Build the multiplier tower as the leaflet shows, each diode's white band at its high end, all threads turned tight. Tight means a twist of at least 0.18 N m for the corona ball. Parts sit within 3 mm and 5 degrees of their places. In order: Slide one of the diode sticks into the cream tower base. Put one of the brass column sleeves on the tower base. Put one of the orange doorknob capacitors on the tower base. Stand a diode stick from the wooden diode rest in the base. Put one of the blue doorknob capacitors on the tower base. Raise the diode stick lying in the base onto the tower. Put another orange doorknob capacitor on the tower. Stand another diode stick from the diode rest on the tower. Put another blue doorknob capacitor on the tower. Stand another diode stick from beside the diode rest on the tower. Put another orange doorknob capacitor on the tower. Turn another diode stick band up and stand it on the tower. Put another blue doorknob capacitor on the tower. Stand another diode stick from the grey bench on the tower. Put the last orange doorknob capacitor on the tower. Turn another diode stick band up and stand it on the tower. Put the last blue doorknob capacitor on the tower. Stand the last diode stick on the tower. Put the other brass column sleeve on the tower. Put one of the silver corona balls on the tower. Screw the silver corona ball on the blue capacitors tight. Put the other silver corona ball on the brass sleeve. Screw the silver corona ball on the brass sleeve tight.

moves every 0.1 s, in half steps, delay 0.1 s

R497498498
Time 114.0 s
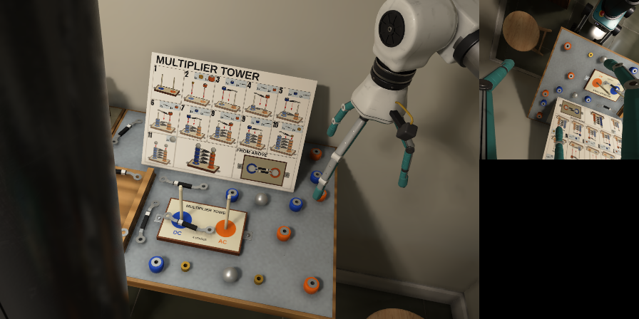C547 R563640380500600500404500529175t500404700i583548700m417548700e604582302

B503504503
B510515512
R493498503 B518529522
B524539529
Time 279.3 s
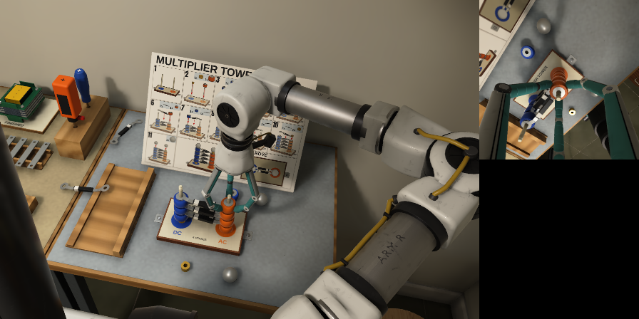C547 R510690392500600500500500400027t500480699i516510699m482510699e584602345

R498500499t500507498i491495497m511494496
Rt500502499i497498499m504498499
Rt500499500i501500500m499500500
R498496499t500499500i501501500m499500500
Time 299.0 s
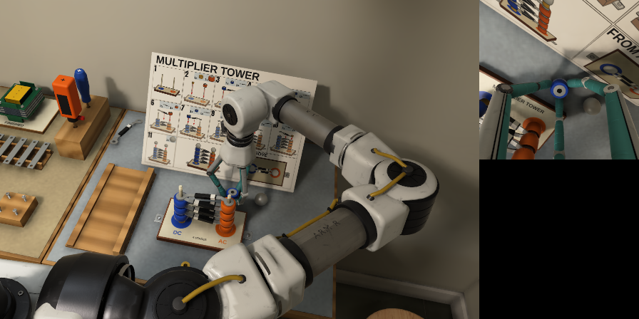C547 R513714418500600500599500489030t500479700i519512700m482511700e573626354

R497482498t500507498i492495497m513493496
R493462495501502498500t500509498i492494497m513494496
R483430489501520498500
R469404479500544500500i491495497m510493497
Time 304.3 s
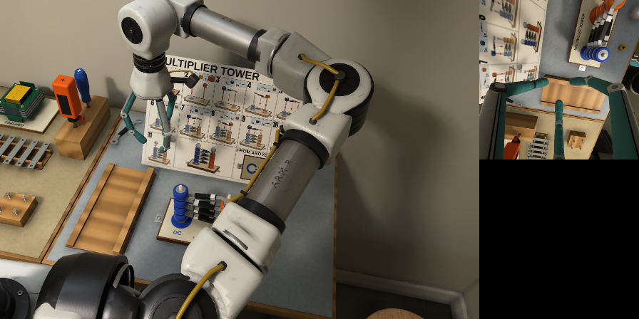C547 R465671423501600500446500416045t500471700i525514699m475514700e542598378

R426508612504598501500
R426508612504600501500
R426508612504598501500
R426508612504598501500
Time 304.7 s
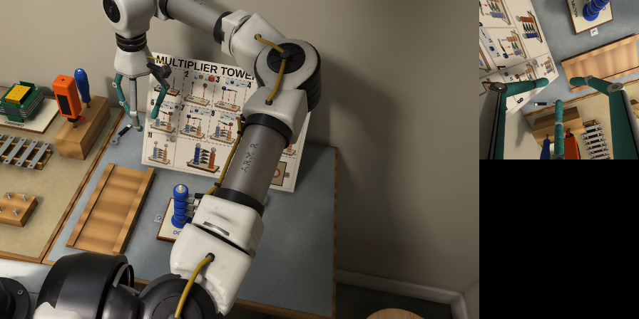C547 R454673441501600500410501456045t500471700i525514699m475514700e524598387

R423510612504596501500
R425518613504592501500
R428536608503586499500
R435562599503578499500
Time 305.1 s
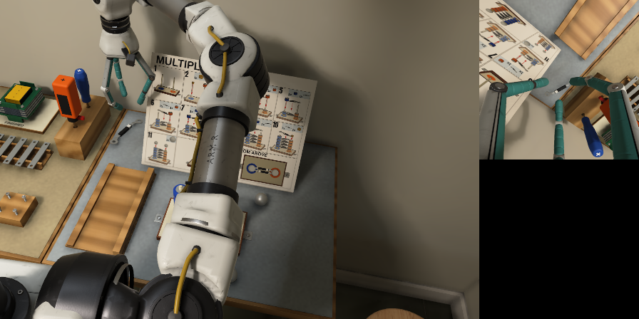C547 R442675460501600500400501508045t500471700i525514699m475514700e502602394

R453594572504562501500
R472620544504546501500
R491630520
R499626509
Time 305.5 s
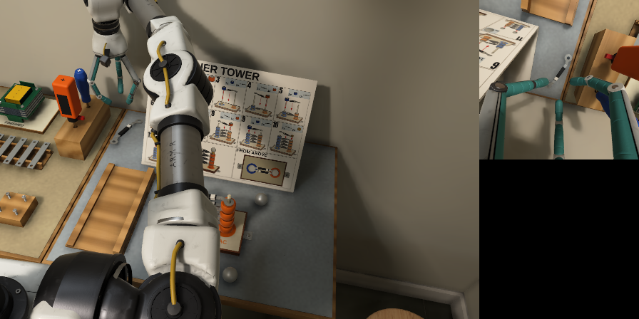C547 R434688473501600500410501544045t500471700i525514699m475514700e481616397

R500600500
R499572497502502501500
R499540494
hold
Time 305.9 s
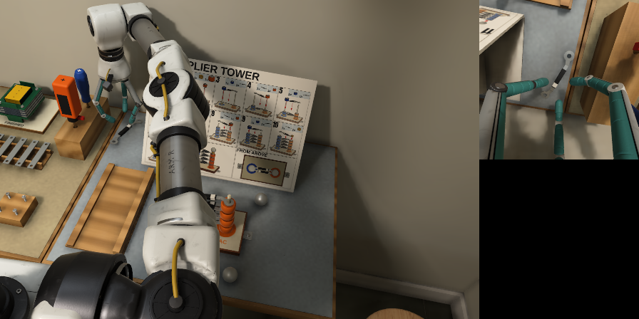C547 R434706475501600501413501549045t500471700i525514699m475514700e481625398

R498506496
hold
hold
hold
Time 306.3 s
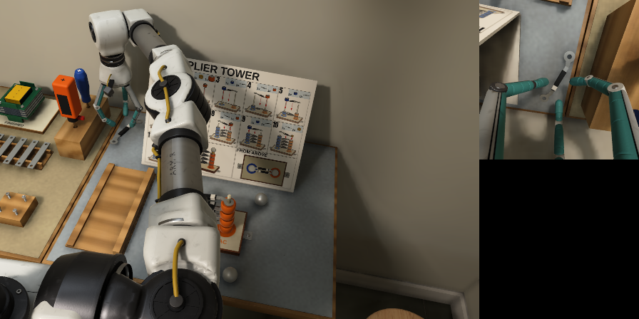C547 R433708475501600501413500549045t500471700i525514699m475514700e481626398

R499512497t500503500i497499500m504498499
R501524496t500505500i496498500m506497499
R501534496t500505500i496498500
R501532496501500498500t500505500i496498500m504498500
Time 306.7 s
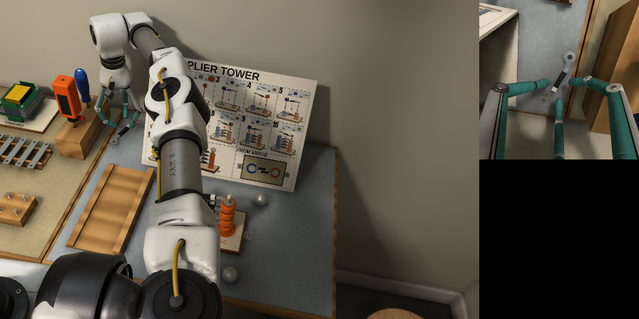C547 R434711475501600501413500549037t500475699i522513699m479512699e481627398

R501526496t500505500i496498500m504498500
R498520496t500505500i496498500
Rt500505500i496498500m504498500
Rt500505500i496498500m503498500
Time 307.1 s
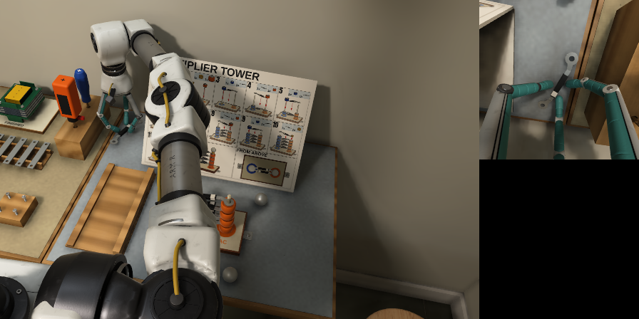C547 R434715475501600501413500549025t500482699i517510699m484510699e481630398

R499500497t500505500i496498500m504498500
Rt500505500i496498500m504498500
Rt500505500i496498500m504498500
Rt500499500i496497500m499500500
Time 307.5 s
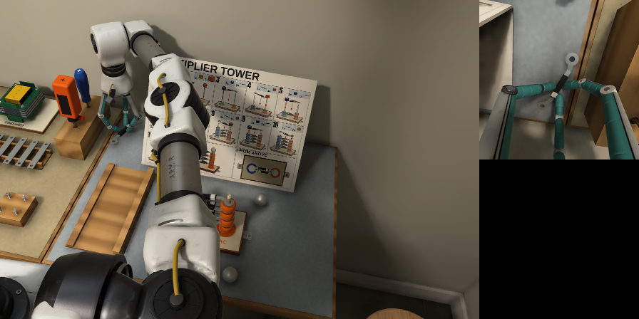C547 R434716475501600502413500549016t500488700i513508699m488508700e481630398

R499498497t500499500i496497500
R499486497t500505498i496497498m505496498
R499468497t500512496i489493495m513492495
R497430493t500518494i483489492m519488492
R495396487t500518493i483488492m516488493
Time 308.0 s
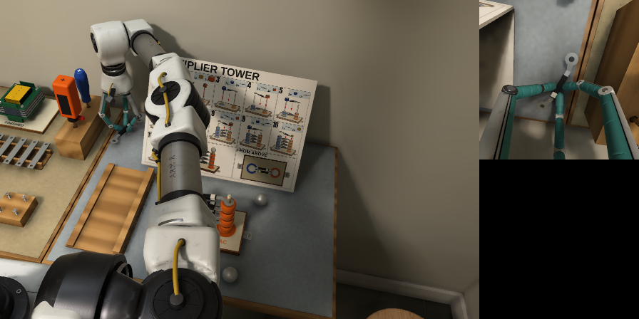C547 R434714475501600502413500549010t500488699i509507698m491507698e481629398

R492366480500496500500m514488493
R494348474500488500500i488489494
R499342463499474502500t500517494
R509346451501458503500e554402481
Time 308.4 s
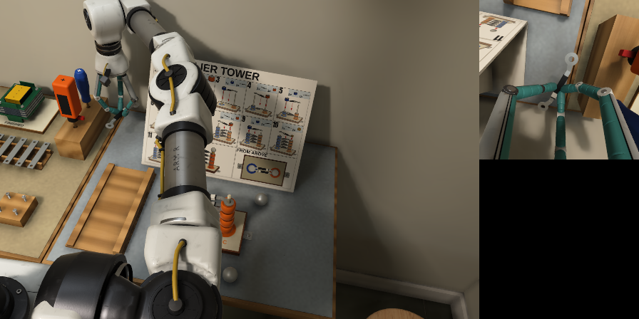C547 R433696473501600502412500548005t500489699i505507697m495507697e484618398

R534368429501442503500e595404475
R556394407502432504500
R576432389502424504500
R588460381504420505500
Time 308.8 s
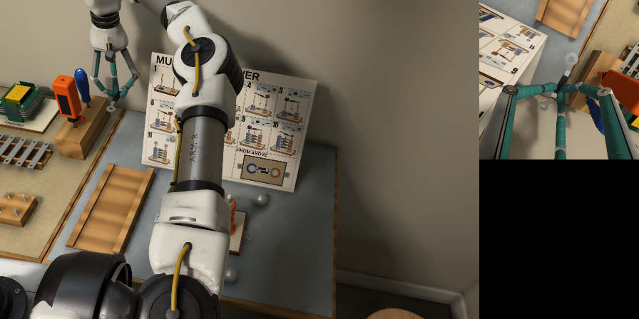C547 R437674463499600503402498522005t500489699i505507697m496507697e498602394

R595480378505416503500i488488494m512487494
R596490377505412503500
R596494377505410503500
R596496377506410502500
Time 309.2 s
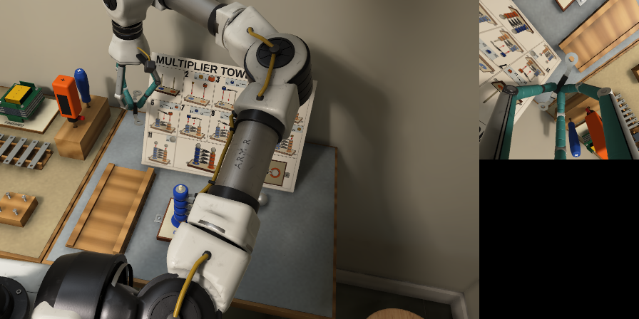C547 R452669445495600505403496476005t500489699i505507697m496507697e526596386

R598496378508410503500
R598496378509412501500
R598496378509414501500
R597496375510418500500
